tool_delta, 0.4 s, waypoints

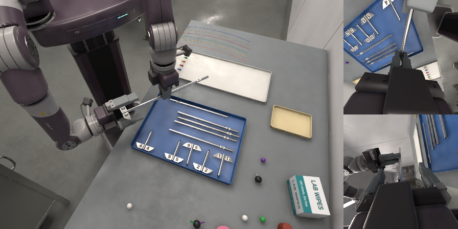R -118 549 398, 88 0 48, 0 100 -2, 94. L -25 539 450, 0 100 1, -49 -1 87, 9. Base. Camera 717, 0 83 56, 100 0 0

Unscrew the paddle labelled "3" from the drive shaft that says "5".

R501499499500500500440 L500500499500500500491 B500500500
